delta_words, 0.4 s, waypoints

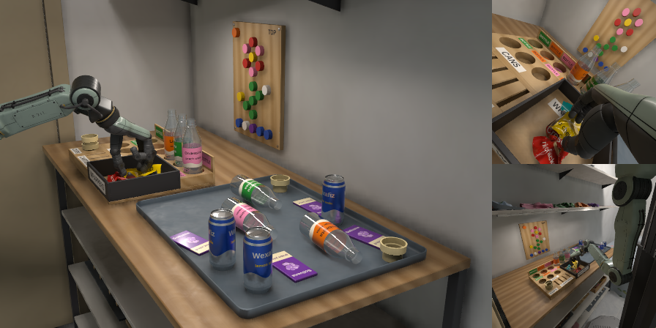R -320 467 1412, 0 100 0, 75 0 66, 39, tips 19 27 149, 30 85 150, 8 85 150, -13 48 80. Base. Camera 523, 0 31 95, 100 0 0

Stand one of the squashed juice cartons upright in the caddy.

R up 58 tipaway 0 open 1t500500500i501500500m500501500r500500500
